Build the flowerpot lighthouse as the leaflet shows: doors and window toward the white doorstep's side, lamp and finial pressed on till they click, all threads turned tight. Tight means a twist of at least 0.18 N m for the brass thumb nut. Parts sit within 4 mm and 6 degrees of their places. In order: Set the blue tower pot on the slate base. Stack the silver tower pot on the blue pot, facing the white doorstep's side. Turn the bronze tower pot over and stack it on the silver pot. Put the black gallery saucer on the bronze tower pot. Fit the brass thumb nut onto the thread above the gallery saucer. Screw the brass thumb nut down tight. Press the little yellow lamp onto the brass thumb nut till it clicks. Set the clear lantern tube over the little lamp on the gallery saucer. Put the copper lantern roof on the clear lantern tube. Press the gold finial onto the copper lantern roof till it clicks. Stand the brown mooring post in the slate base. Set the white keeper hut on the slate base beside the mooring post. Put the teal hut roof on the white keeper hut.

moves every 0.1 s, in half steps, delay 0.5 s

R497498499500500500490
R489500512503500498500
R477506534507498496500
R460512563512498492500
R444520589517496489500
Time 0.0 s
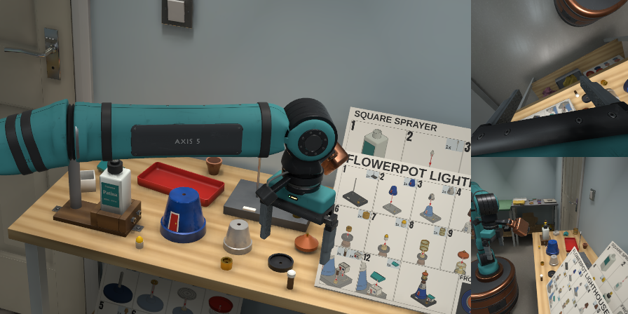C529 R541701532500600500417500556110

R433526608520496487500
R429528619522496487500
R428528622524496485500
R426530623524496485500
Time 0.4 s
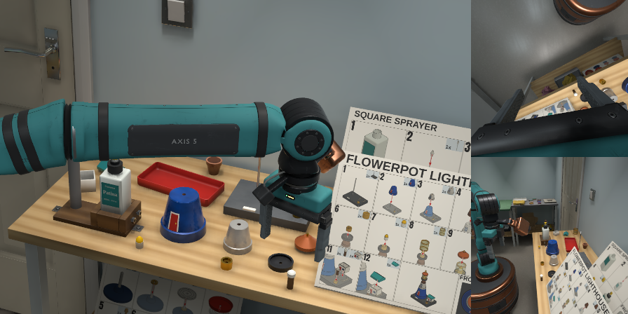C529 R539702534501600502417500555100

R425528622524496486500
R425528622525496487500
R425528625525496486500
R424528624525496487500
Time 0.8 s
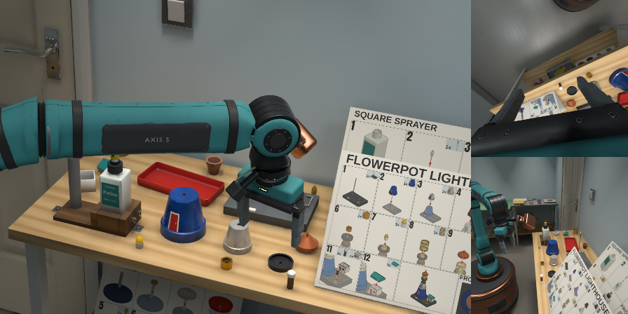C529 R528707554508599513415500553100

R425528624525496486500
R426526622525496486500
R425528623525496487500
R424528623525496486500
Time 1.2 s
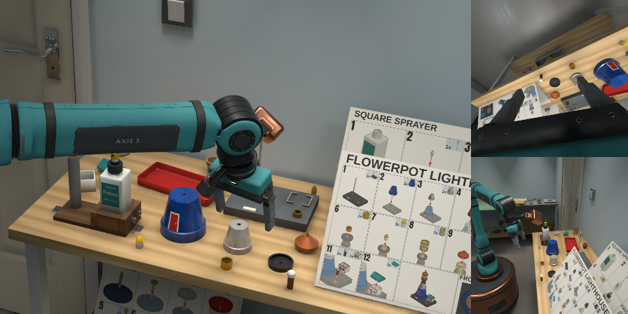C529 R517712573515595525414500552100

R426530624526496486500
R425530623526496487500
R426530623526494488500
R425532620527494487500
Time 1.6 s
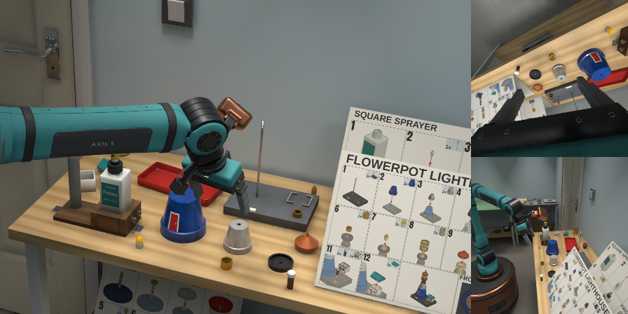C529 R506717593522590537413500550100

R433540615523496488500
R445550608521496488500
R464556590516496493500
R484556565
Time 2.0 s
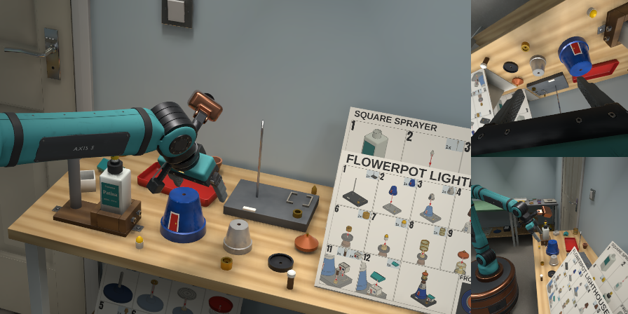C529 R494722612527583549412500548100

R495542540506498498500
R500526520
hold
hold
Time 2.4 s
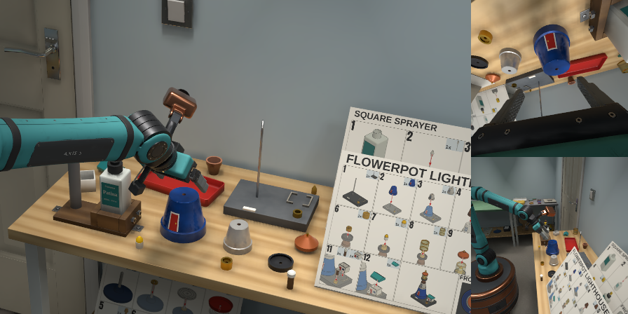C529 R485730630531575559411501546100

hold
hold
hold
hold
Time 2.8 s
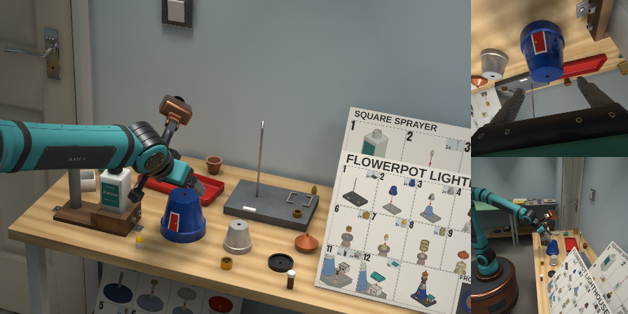C529 R485735635531573560411500546100

R498496496
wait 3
R500500500
R504514508
R510532516
R512542522
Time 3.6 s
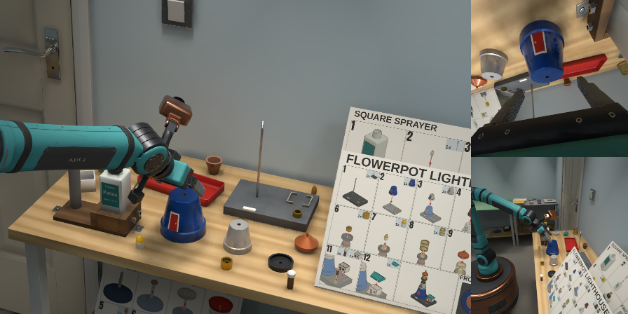C529 R485735635531573561411500545100

R512540520500500500492
R508528514
R504514506
hold
hold
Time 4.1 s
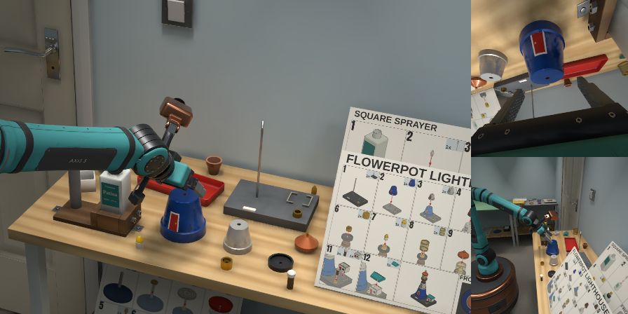C529 R486738636531573561411500545100

hold
R500498498500500500460
R500498500500500500460
R498498500500500500460
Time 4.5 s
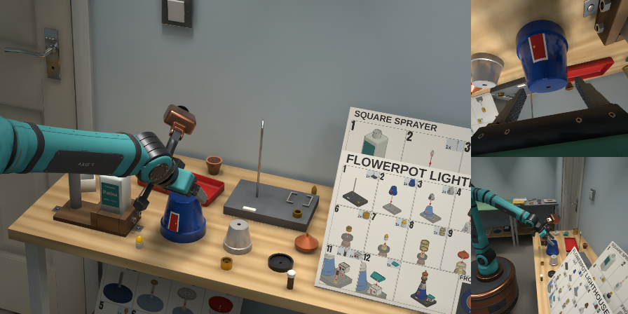C529 R487743639531573561411500545092

R498498500500500500460
R498498498500500500490
R498498498500500500490
R498498498500500500490
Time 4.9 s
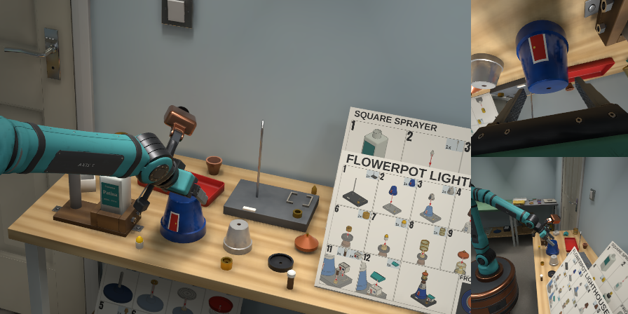C529 R487743639531573561411500545072

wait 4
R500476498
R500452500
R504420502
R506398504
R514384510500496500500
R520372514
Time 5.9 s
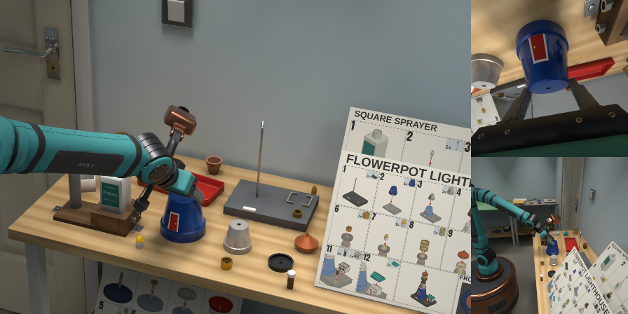C529 R487743639531573561411500545072

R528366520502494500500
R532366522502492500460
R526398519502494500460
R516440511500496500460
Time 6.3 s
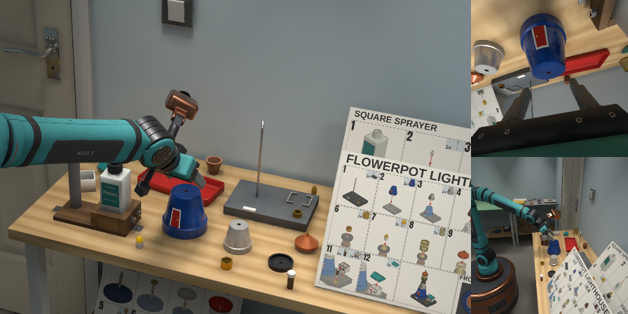C529 R488732639531573561411500545073

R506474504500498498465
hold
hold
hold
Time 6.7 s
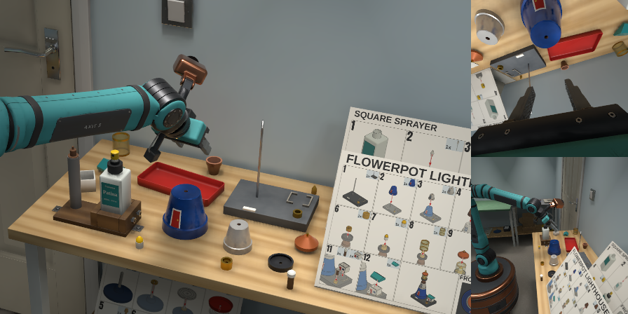C529 R493709643528573562409500542035

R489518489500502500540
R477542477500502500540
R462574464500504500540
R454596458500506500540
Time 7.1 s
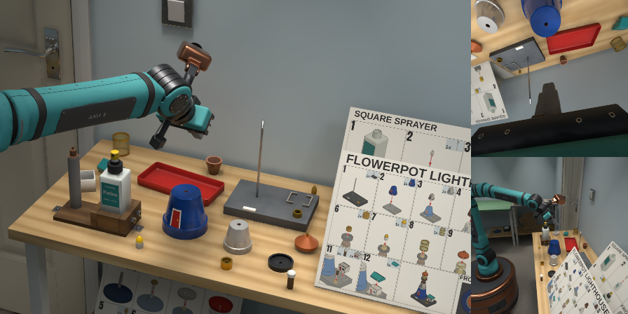C529 R494706643528573562409500541000

R458612462500506500540
R467616475500506500529
R484602494
R496578508
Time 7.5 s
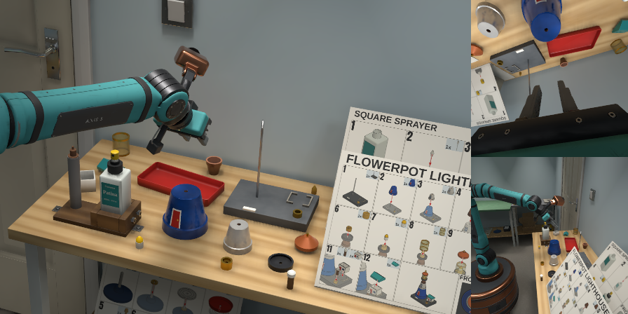C529 R491712641529573562409500542050

R502546510
R502524506
hold
hold
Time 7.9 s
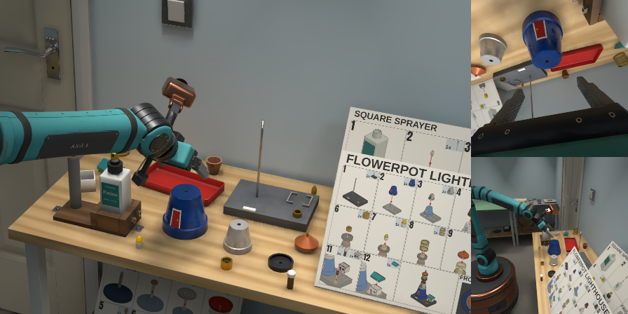C529 R486729637531573561411500545100

hold
R502510506
R504524512
R508536518
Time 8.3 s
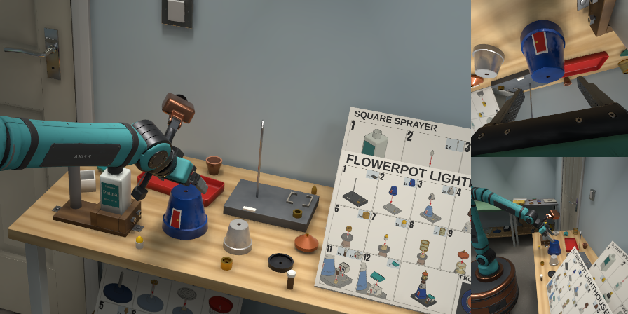C529 R486736638531573561411500545100

R508542518
R508538516
R506530512502500500492
R504518508
hold
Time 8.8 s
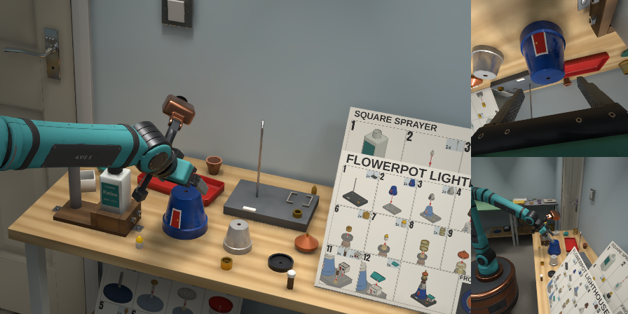C529 R486737639531573561411500545100

hold
R500500500
hold
R498498500500500500460
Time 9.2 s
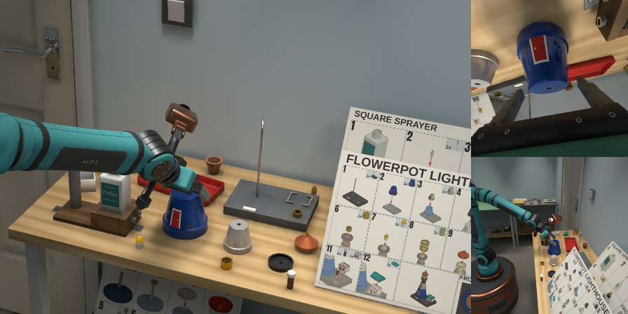C529 R488744642531573561411500545100

R498498500500500500460
R498498500500500500460
R498498500500500500490
R498498498500500500490
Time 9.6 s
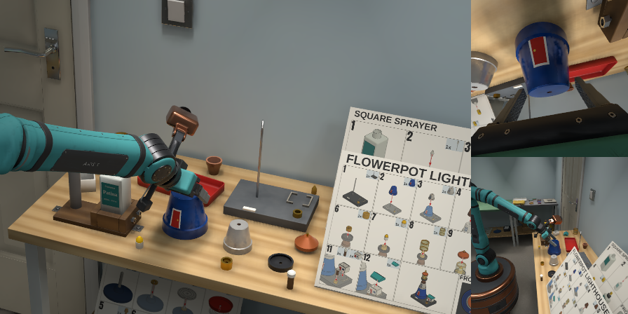C529 R488745642531573561411500545092

R498498498500500500490
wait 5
R500488500
R500478500
R500470500
R498470498
R498476496
hold
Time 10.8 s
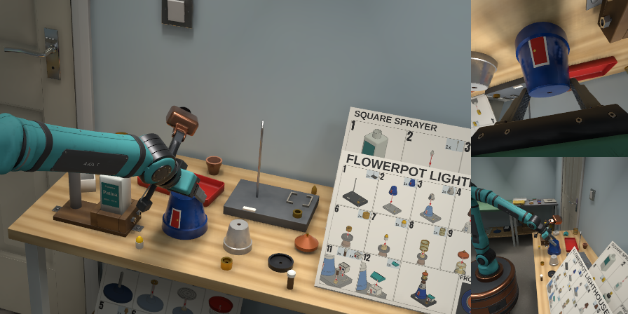C529 R488745642531573561411500545075

hold
hold
hold
R500472500
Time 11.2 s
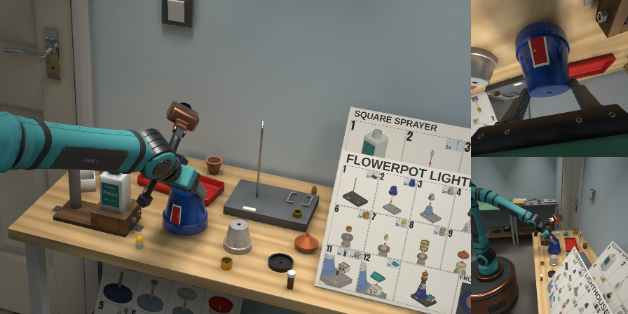C529 R488742643531573561411500545075

R502446502
R508410506500498500500
R516384510500496500500
R524366514502494500500
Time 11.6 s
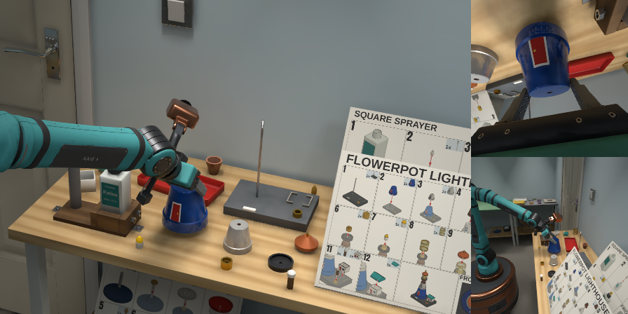C529 R488741642531573561411500545075

R530360519502494500500
R535360521502492498500
R541362526500492498500
R551368530500492498500
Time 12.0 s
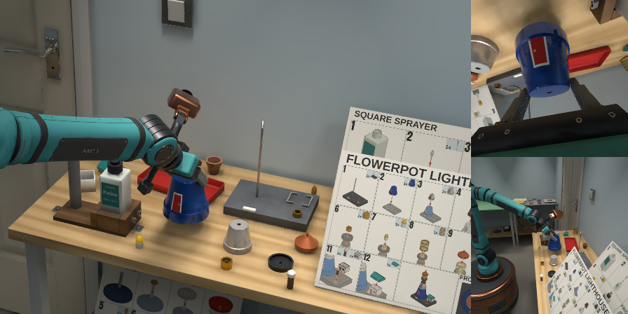C529 R489730643530573561410500544075

R560374538502492500500
R569382543502492500500
R578390548502492500500
R587402554502492498500
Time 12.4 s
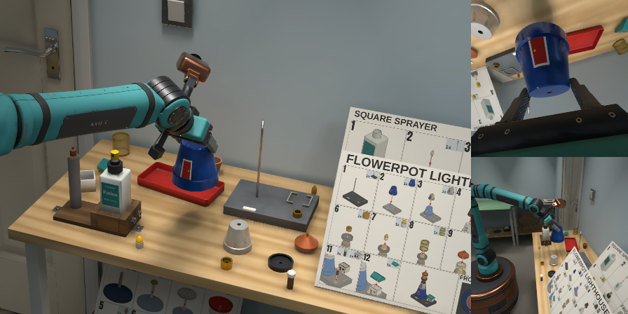C529 R495708647528573563409500541075

R596416560502492498500
R605430564502492498500
R607450566
R593492557502494498500
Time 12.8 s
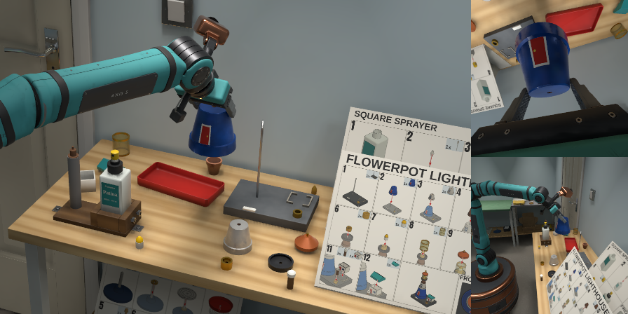C529 R505690653524573564407499537075

R572536545
R542572527
R520592513
R506604503500500500500
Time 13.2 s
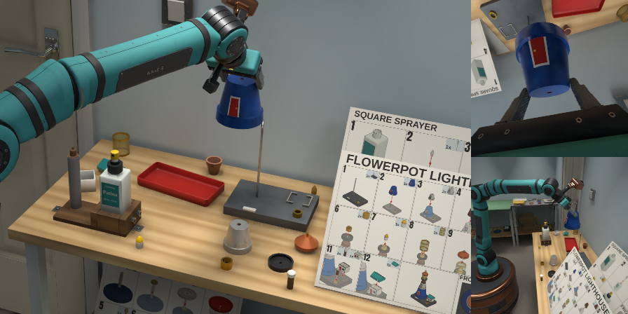C529 R519679662522573565406499533075

R500606498
R498594498
R496576497
R496546497
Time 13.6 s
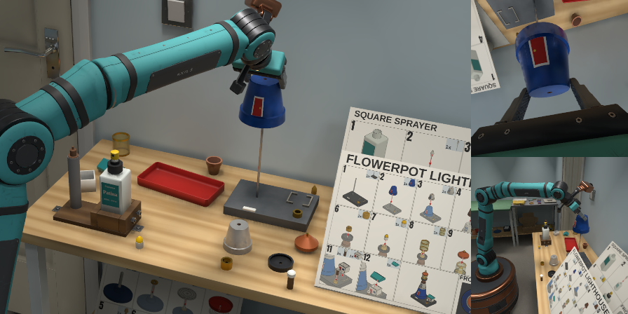C529 R531687669521572566405500531075

R496522497
hold
hold
hold
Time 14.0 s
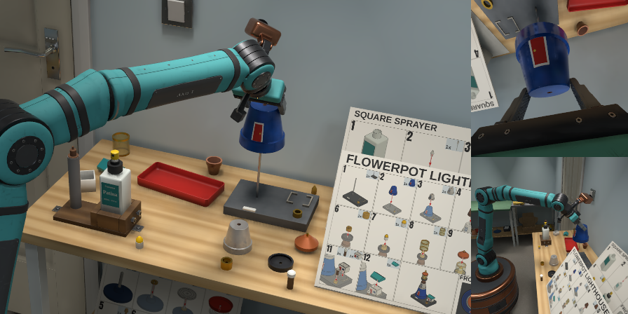C529 R531701669521572566405500531075

hold
R496506499
R496514499498500500500
R496522499
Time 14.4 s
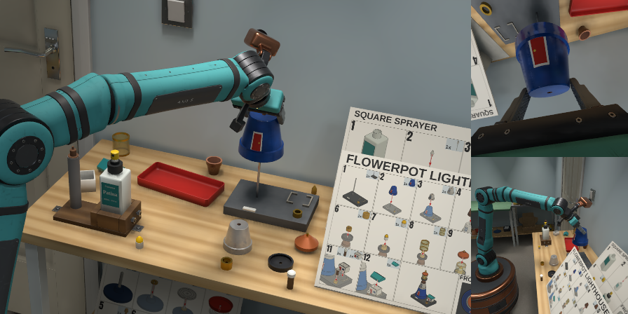C529 R531706669521572566405499531075

R496526497
R496540497
R496556497
R498570500
R498580500500498500500
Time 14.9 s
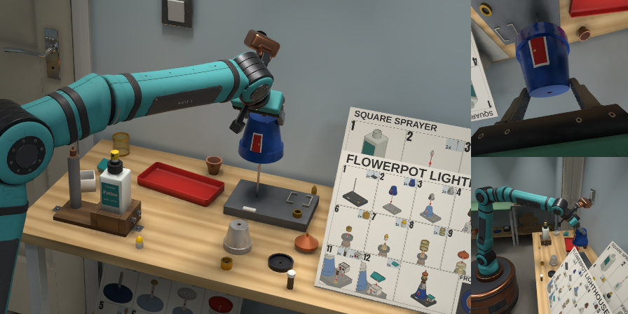C529 R531708669521573565405500531075

R498582500
R496582497
R496578497
R496572497
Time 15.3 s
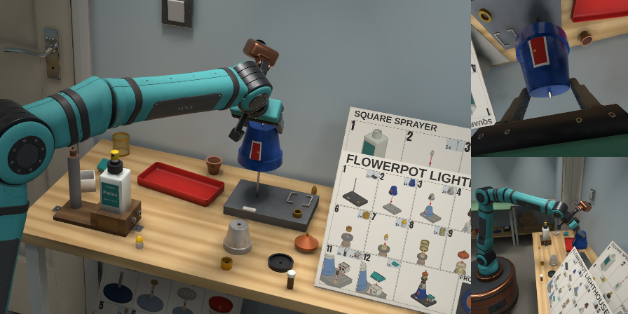C529 R531713669521573565405500531075

R498556498
R498540498
R498520498
hold
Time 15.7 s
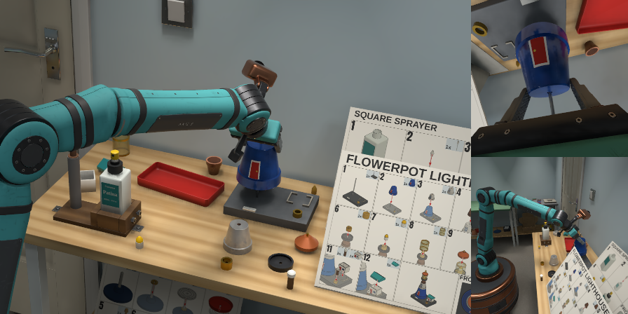C529 R531728669520573565405500530075

hold
hold
R498500500500500500516
hold
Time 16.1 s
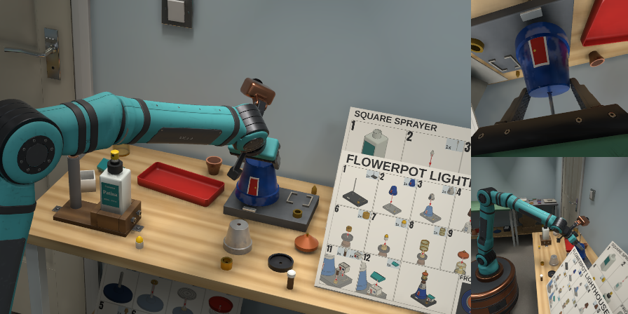C529 R531738669520573565405500530075

hold
hold
hold
hold
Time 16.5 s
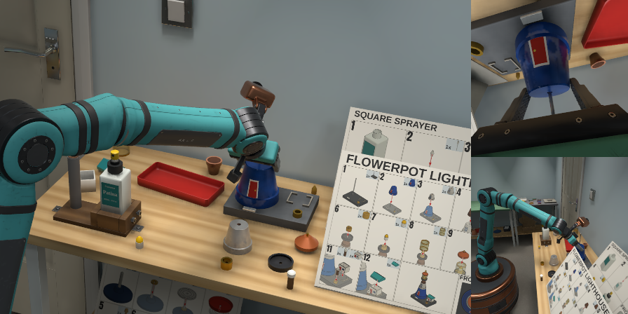C529 R531738669520573565405500530078

R493482485
R487468467
R482452452
R480444442
R479440431498502500500
R477444421496508501500
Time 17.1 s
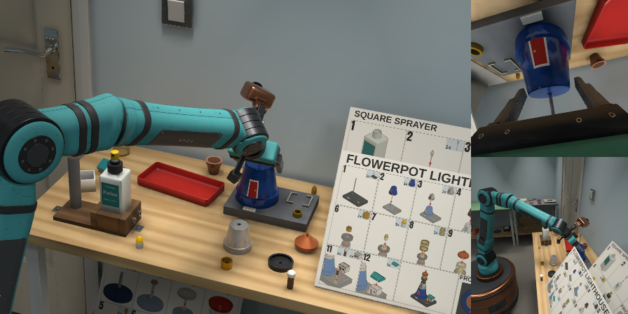C529 R531739669520573565405500530091

R477462411491518505500
R477486401485528506500
R479504396481536508500
R478512396479540510500
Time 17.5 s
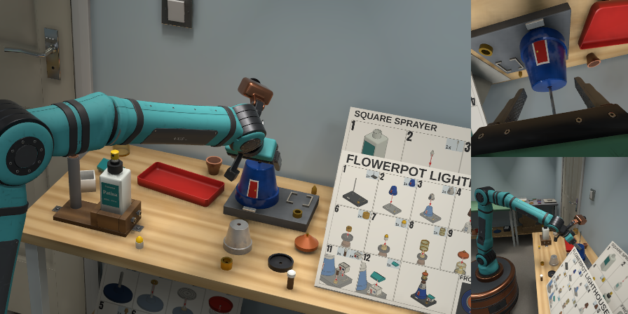C529 R529732662521573565405500530091

R480514396480542512500
R479516401481540511500
R483512415483534508500
R485510436487526507500
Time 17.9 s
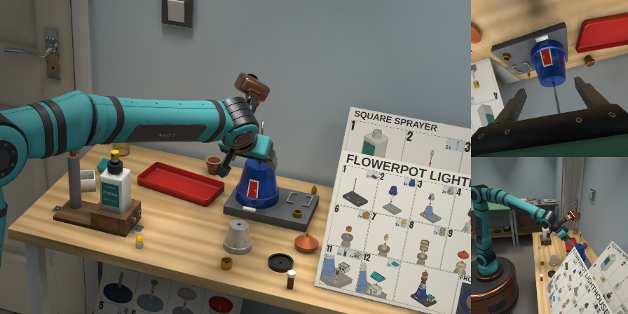C529 R525727648525577559408499540091

R491504459
hold
R497500491498504501500
hold
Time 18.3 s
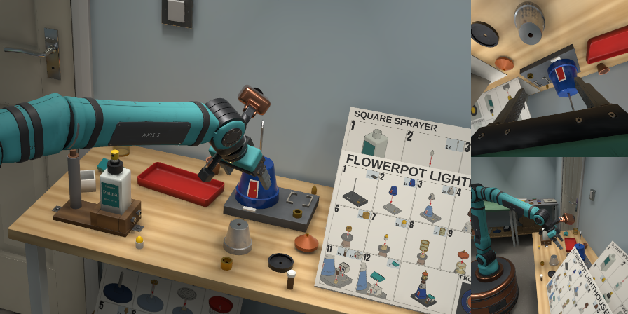C529 R522729632531584545419499559091

hold
hold
E498502
E486518
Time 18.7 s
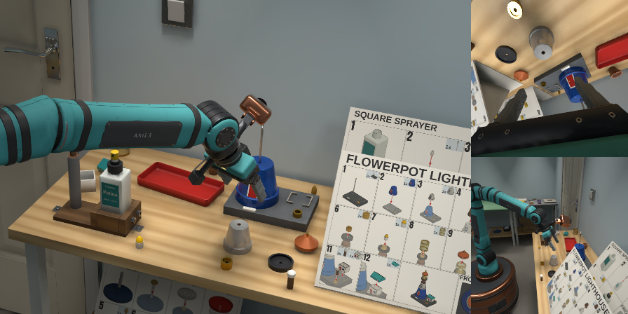C529 R521731626533586538424500565091

E464547
E437582
E414611
E401626
E401625
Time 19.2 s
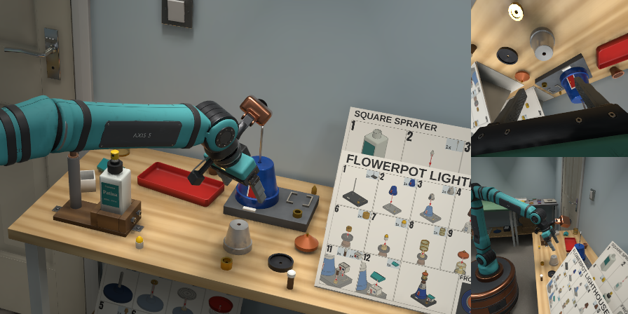C529 R521731625533586538425500566091

E415608
E440576
hold
hold
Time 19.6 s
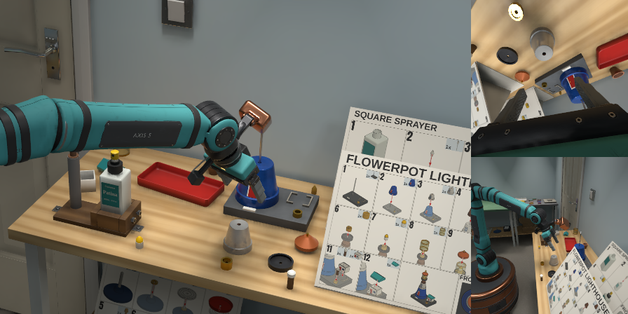C529 R521731625533586538425500566091

hold
hold
hold
hold
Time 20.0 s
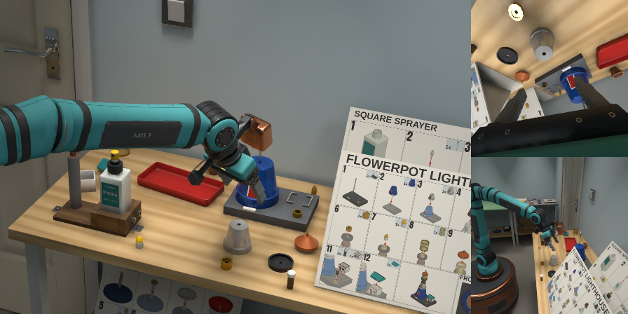C529 R521731625533586538425500566091

hold
R497494500499506501485
R497490500498514504500
R497496500497526505500
R496502498498536507500
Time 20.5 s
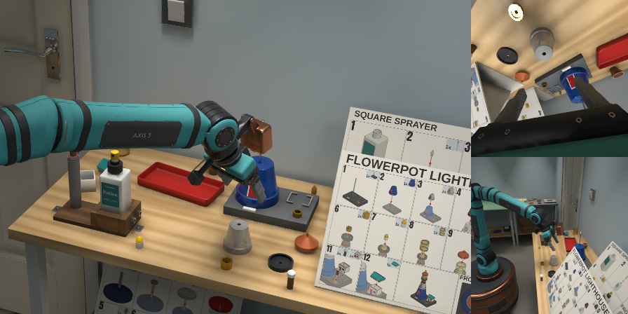C529 R521731625533586538425500566091

R497510497499544510500
R498512496499546510500
R498514496498548512500
R498514496499548512500
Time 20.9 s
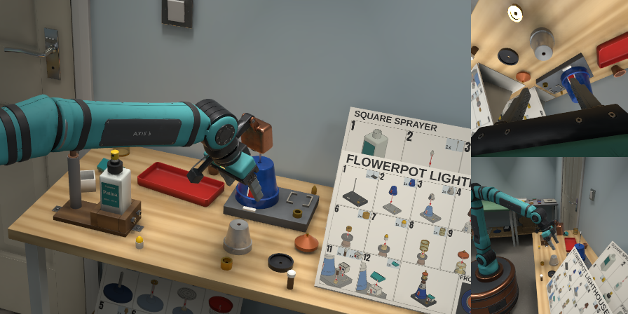C529 R521730625534587535429499571076

R496514495498548511500
R496516494499546511500
R496516494500546511500
R497516497498546512500
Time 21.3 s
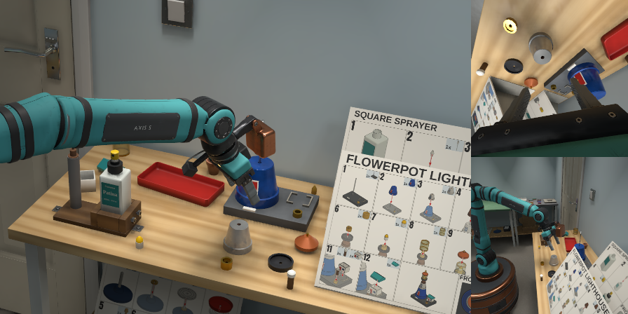C529 R521732625536590526448496586076

R497516497499548512500
R497516495499548512500
R497516495498548512500
R496516494499546512500
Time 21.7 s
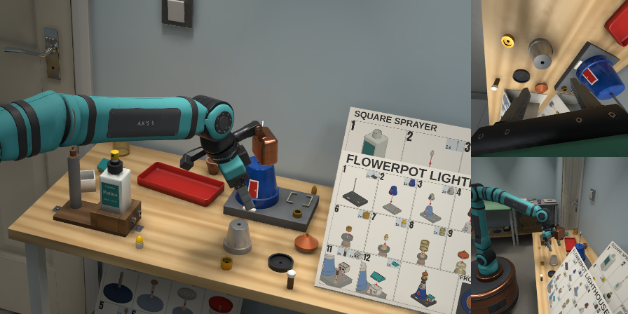C529 R521735624536592516473494596076

R494516496498546512500
R494514496499546512500
R494514497499546512500
R495516497500546512500
